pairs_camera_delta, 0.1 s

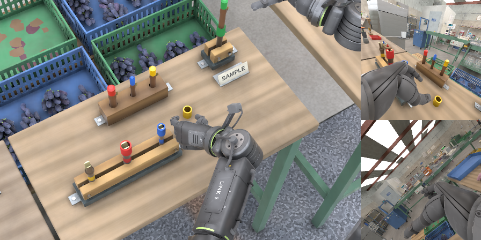R 134 -247 1056, -100 5 0, -4 -87 49, 81, tips 13 -10 103, 18 89 104, 3 90 105, -11 90 102, -24 88 86. L 16 -4 1319, -6 -34 94, 100 -5 5, 21, tips 13 -16 105, 13 -63 105, 5 -36 61, -8 -34 54, -18 -33 48. Camera 1238, 2 -50 -87

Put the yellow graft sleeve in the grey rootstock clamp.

R: position x=+0 y=+0 z=+0 rotation rx=+0.1 ry=+0.0 rz=+0.0 | L: position x=+7 y=+4 z=+50 rotation rx=-1.6 ry=-1.0 rz=-1.8 grip=+1 thumb thumb_x=+0 thumb_y=+0 thumb_z=+0 index index_x=+0 index_y=+1 index_z=+0 middle middle_x=+0 middle_y=+0 middle_z=+1 ring ring_x=+0 ring_y=+0 ring_z=+1 little little_x=+0 little_y=+0 little_z=+1
